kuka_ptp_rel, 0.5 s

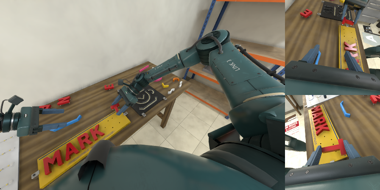R joints 100 27 -133 91 -3 34 -104, 447 -4 84, -14 78 -60, 98 18 0, 66. L joints 34 70 -42 104 -62 56 -63, 451 240 121, 22 -77 -60, -96 -28 0, 77. Torso joints 427. Base. Head -20 46. Camera 105 -28 507, 65 -24 -72, -35 -94 0

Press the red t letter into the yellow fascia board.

R: PTP_REL {A1 -5.27, A2 -2.19, A3 3.84, A4 -3.29, A5 -7.18, A6 6.08, A7 -0.49}
R: GRIP(56.0)
L: PTP_REL {A1 0.07, A2 0.08, A3 0.06, A4 0.06, A5 0.08, A6 0.08, A7 0.07}
SET_torso({t1 -1.2})
